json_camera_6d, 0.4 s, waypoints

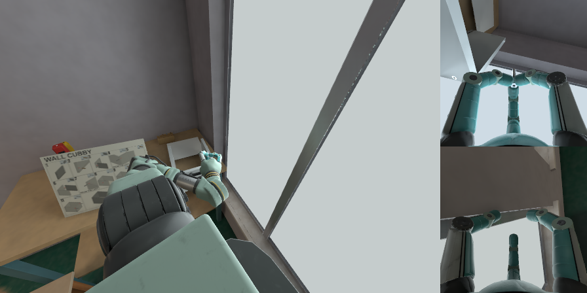R 459 647 296, 70 63 34, -65 36 67, 50, tips 0 -33 147, 28 16 147, -29 17 146. L -58 40 711, -17 -51 84, -66 -57 -48, 2, tips 0 9 131, 7 -4 131, -8 -5 131. Base. Head 55 40. Camera 1510, 0 -77 -64
{"right": {"position": [0.459, 0.647, 0.296], "rotation": [-0.299, 0.692, -0.656, -0.651, 0.355, 0.671], "gripper": 0.050, "thumb": [0.000, -0.033, 0.147], "index": [0.028, 0.016, 0.147], "middle": [-0.029, 0.017, 0.146]}, "left": {"position": [-0.058, 0.040, 0.711], "rotation": [-0.729, 0.642, 0.238, -0.662, -0.573, -0.483], "gripper": 0.002, "thumb": [0.000, 0.009, 0.131], "index": [0.007, -0.004, 0.131], "middle": [-0.008, -0.005, 0.131]}, "base": [0.000, 0.000, 0.000], "head": [0.954, 0.692]}

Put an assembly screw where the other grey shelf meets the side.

{"right": {"position": [0.458, 0.648, 0.296], "rotation": [-0.299, 0.693, -0.656, -0.650, 0.355, 0.671], "gripper": 0.050, "thumb": [0.000, -0.033, 0.147], "index": [0.028, 0.017, 0.146], "middle": [-0.029, 0.017, 0.146]}, "left": {"position": [-0.143, 0.158, 0.676], "rotation": [-0.705, 0.680, 0.201, -0.626, -0.463, -0.627], "gripper": 0.000, "thumb": [0.000, 0.004, 0.128], "index": [0.001, -0.001, 0.126], "middle": [-0.002, -0.001, 0.127]}, "base": [0.000, 0.000, 0.000], "head": [0.953, 0.692]}
